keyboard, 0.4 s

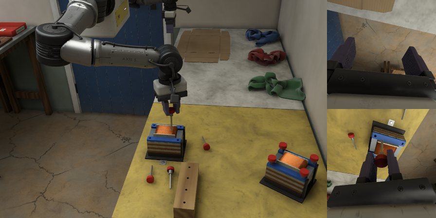R 0 572 896, 1 100 -1, -96 1 -30, 23. L 16 614 1815, 0 100 0, -13 0 -99, 94. Base. Camera 793, -2 54 84, 100 4 0

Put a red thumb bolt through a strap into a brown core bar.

R> a42 r7 w70 q40 x23
